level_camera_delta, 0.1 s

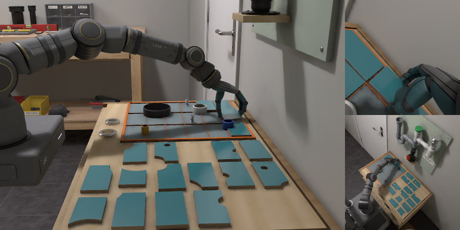R 182 371 1149, 11 99 -2, 99 -11 6, 51, tips 12 6 105, 18 69 105, 3 70 105. Base. Camera 406, 0 31 95, 100 0 0

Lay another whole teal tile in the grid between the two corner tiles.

R500503501504501501485t502518498i500489499m500493499 B500500500
